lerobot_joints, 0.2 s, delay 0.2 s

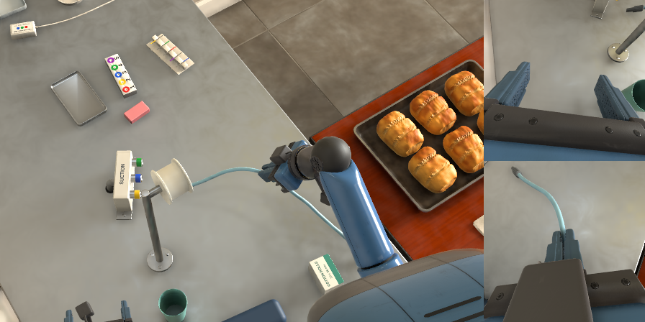R joints -5 19 101 18 -89 -27, 625 -96 938, 46 35 -82, 60 -80 0, 6. L joints 31 -12 129 29 -76 140, 470 329 928, 76 -9 -65, -18 -98 -8, 94. Torso joints 661. Base. Camera -101 271 2426, 45 -19 -87, -38 -92 0
{"right_j1.pos": -5.4, "right_j2.pos": 18.8, "right_j3.pos": 101.2, "right_j4.pos": 17.6, "right_j5.pos": -89.3, "right_j6.pos": -27.1, "right_grip.pos": 7, "left_j1.pos": 31.0, "left_j2.pos": -12.4, "left_j3.pos": 129.1, "left_j4.pos": 28.8, "left_j5.pos": -75.7, "left_j6.pos": 139.9, "left_grip.pos": 100, "t1.pos": 661.4, "forward.pos": 0.0, "left.pos": 0.0, "turn_left.pos": 0.0}

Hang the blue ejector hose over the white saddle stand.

{"right_j1.pos": -9.6, "right_j2.pos": 23.8, "right_j3.pos": 111.3, "right_j4.pos": 12.3, "right_j5.pos": -98.7, "right_j6.pos": -13.2, "right_grip.pos": 0, "left_j1.pos": 31.0, "left_j2.pos": -12.4, "left_j3.pos": 129.0, "left_j4.pos": 28.9, "left_j5.pos": -75.7, "left_j6.pos": 139.8, "left_grip.pos": 100, "t1.pos": 661.4, "forward.pos": 0.0, "left.pos": 0.0, "turn_left.pos": 0.0}
